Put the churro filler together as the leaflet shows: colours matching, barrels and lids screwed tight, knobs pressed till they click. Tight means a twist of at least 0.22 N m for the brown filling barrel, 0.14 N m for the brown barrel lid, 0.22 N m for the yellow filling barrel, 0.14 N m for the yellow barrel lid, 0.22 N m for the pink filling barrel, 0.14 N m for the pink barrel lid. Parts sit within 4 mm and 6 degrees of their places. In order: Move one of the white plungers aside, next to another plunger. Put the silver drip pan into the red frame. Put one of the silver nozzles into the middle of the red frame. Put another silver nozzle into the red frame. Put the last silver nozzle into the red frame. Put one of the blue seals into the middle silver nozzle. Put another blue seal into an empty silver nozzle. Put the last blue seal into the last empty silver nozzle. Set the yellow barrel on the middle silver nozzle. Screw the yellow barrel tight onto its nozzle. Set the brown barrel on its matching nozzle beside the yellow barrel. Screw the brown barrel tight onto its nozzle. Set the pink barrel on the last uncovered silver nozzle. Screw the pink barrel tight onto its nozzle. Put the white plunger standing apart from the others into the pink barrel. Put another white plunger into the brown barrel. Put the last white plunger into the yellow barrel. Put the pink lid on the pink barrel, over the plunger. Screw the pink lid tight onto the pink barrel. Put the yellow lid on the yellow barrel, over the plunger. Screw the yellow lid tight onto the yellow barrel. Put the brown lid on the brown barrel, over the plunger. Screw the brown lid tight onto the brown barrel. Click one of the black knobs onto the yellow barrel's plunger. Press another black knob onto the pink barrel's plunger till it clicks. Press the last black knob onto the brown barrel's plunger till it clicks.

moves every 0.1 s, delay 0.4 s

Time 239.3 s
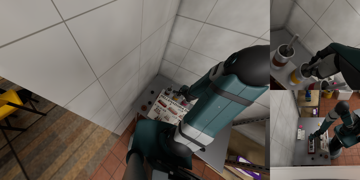C559 R599676344502600507553493584002t514537624i525558626m506550625e571542290

Rt501498500i499501500m500505500
Rm500500501
hold
hold
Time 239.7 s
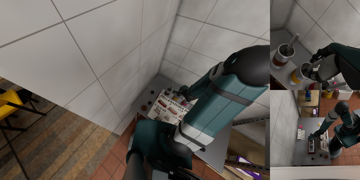C559 R599676344502600506553494584032t514524624i525572625m506569624e571542290

R500490500t500493500i500506500m500506500
R500479500t500481500i500518500m500518500
R500469499t500478500i500521500m500521500
R501464499t500484500
R505460499500501500500
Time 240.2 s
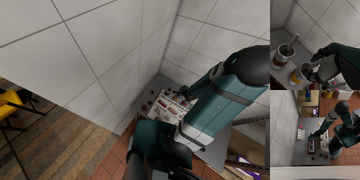C559 R599676344502600507553494584033t515523624i524571625m506571625e571542290

R513461499500503500500
R529472497499507500500
R545485495499510500500
R555495494499512501500
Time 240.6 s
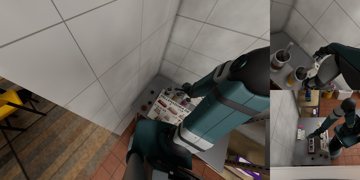C559 R599663344502600507553493584076t515502624i524592625m506592625e563534276

R557499494499511501500
R557500493499511500500
R557500492499510500500
R558500492499510500500
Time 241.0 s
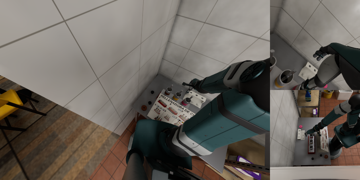C559 R610653343502600506561494579078t515500624i524593625m506593625e562533271

R558501492499509500500
R556504492499508500500
R555507492499508500500
R553513492499507500500
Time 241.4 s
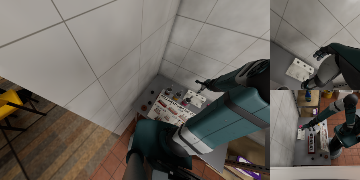C559 R632652340502600504572496569078t515500624i524593625m506593625e571536274

R549520493499506500500
R543527494500505499500
R538533494500504499500
R531538495500503499500
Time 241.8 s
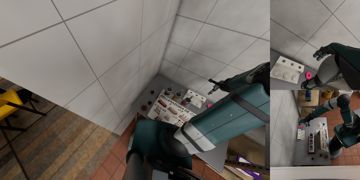C559 R655653338501600502580498560078t515500624i524593625m506593625e582541277

R526540496500503500500
R522542497
R520543497500502500500
R519543497500502499500
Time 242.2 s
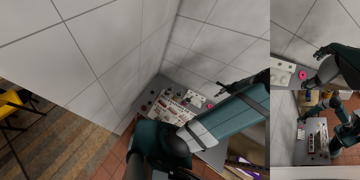C559 R674665335501600501585499553078t515500624i524593625m506593625e599554283

R518543497500502499500
R518543497500502499500
R518542497500502500500
R519542498
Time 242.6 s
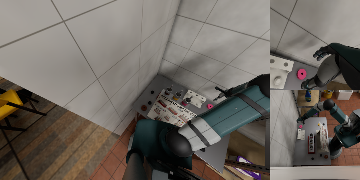C559 R682680334500600500587500550078t515500624i524593625m506593625e607563286

R519542498500502500500
R518541497
R517539497500501499500
R514532498500501499500
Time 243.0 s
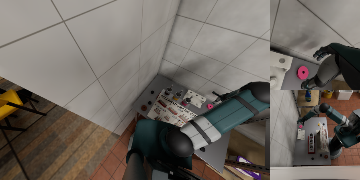C559 R690698333500600500588500548078t515500624i524593625m506593625e616578288

R510523499
R505512500
hold
hold
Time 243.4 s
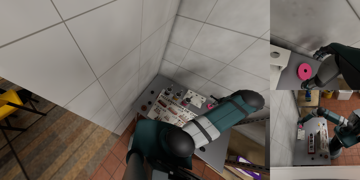C559 R698717332500600500589501546078t515500624i524593625m506593625e623599289

hold
R500508500
R500517500
R500522500
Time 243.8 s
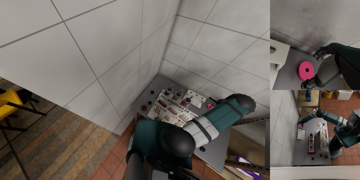C559 R700721332500600500589500545078t515500624i524593625m506593625e624603289

R500519500
R499512500
hold
hold
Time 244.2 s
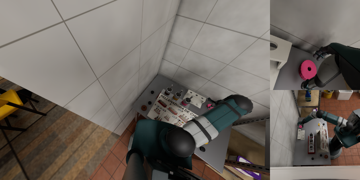C559 R700727332500600500589500545078t515500624i524593625m506593625e624608290

hold
Rt500506500i500494500m500495500
hold
R500500500t500506500i500494500m500495500
Rt500505500i500494500m500495500
Rt500505500i500494500m500495500
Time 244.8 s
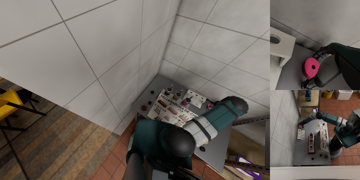C559 R700730332500600500589500545078t515500624i524593625m506593625e624610290

Rt500505500i500494500m500495500
Rt500505500i500494500m500495500
Rt500504500i500495500m500495500
Rt500499500i499500500m500495500
